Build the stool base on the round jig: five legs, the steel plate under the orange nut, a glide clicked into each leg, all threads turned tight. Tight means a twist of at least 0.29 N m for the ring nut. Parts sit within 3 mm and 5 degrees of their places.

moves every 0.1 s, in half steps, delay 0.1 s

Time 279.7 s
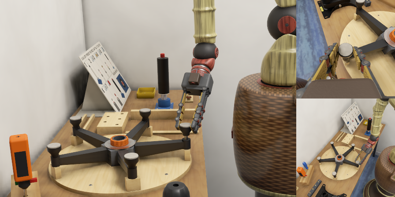C517 R525618569469569434409500542040e552467612

R503524503
R503516503
hold
R503514500506500498500
hold
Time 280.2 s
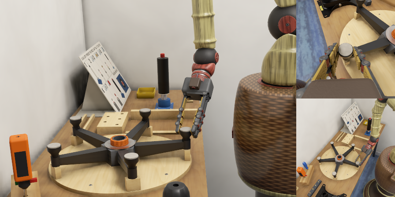C517 R525620569469567433409499542040e551470614

hold
R501500502
R500488500
R502486499
hold
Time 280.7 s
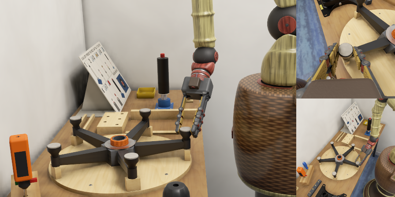C517 R524620569470569434409500542040e551468613

hold
hold
R503496503
R503502503500500503511
hold
hold
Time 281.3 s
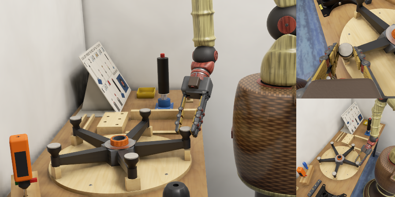C517 R524620569469569435409500542040e552468612

R501498502
hold
hold
R503494500
R503476500
